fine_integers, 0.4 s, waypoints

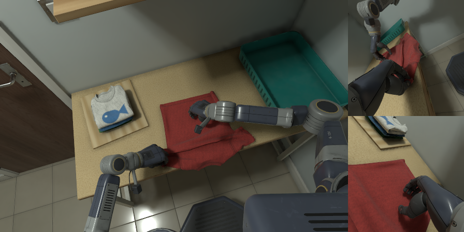R 527 -14 834, 0 0 -100, 90 44 0, 41, tips 15 19 124, 21 75 126, 4 75 126, -13 75 122, -28 77 109. L 388 190 825, 3 -13 -99, -23 96 -14, 0, tips 15 -45 122, 21 -58 126, 4 -55 124, -13 -52 122, -28 -53 109. Base. Camera 131 126 1687, 46 -4 -88, -26 -96 -9
52746,-1393,83438,-16674,-26614,12,4056,1458,1903,12442,2129,7456,12559,386,7462,12553,-1260,7524,12184,-2775,7730,10934,38813,19000,82465,-3660,31001,-2147,0,1548,-4460,12188,2115,-5819,12552,415,-5470,12409,-1255,-5227,12180,-2759,-5347,10930,0,0,0

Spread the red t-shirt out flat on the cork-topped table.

52939,-1445,81438,-16720,-26613,-51,4040,1470,1940,12444,2124,7424,12555,391,7420,12547,-1256,7493,12183,-2765,7674,10932,38813,18953,82469,-3665,30971,-1909,0,1801,-6111,11435,2007,-4408,12021,486,-5030,12179,-1246,-5207,12148,-2759,-5430,10931,-2,-1,0
